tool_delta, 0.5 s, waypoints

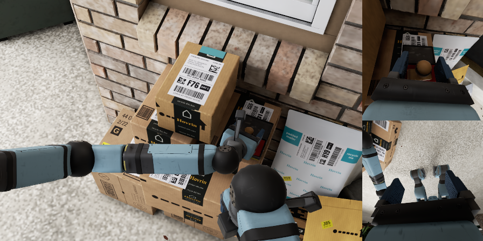R 97 674 221, 0 100 0, 35 0 -94, 94. L 187 977 630, 50 38 78, 84 -1 -54, 60. Camera 1674, -2 82 57, 100 2 0

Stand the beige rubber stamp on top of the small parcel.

R500500500 L500500500500500500467
